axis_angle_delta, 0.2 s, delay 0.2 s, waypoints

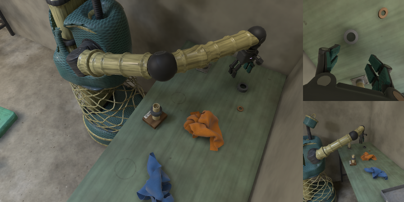R 815 153 110, -1 1 -100, -65 -76 0, 82. Base. Camera 810 -811 1003, -29 51 -81, 88 48 -1

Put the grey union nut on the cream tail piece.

position: 4.9 -1.1 -5.3; rotation: -0.56 -0.81 -0.19 1.1
base: 0.0 0.0 0.0
